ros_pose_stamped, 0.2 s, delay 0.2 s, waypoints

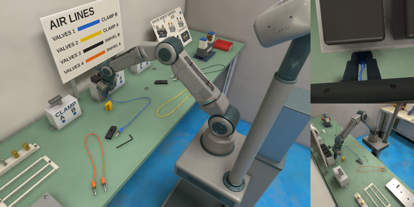R 734 85 44, 36 0 -93, 0 -100 0, 13. Base. Camera -60 691 810, 43 -61 -66, -82 -58 0
pose: {position: {x: 0.7340, y: 0.0847, z: 0.0445}, orientation: {x: 0.984, y: 0.000, z: 0.181, w: 0.002}}
gripper: {position: 0.0125}
base: {forward: 0.0000, left: 0.0000, turn_left: 0.000}

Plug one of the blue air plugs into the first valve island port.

pose: {position: {x: 0.7324, y: 0.0850, z: 0.0455}, orientation: {x: 0.983, y: 0.001, z: 0.185, w: -0.001}}
gripper: {position: 0.0001}
base: {forward: 0.0000, left: 0.0000, turn_left: 0.001}
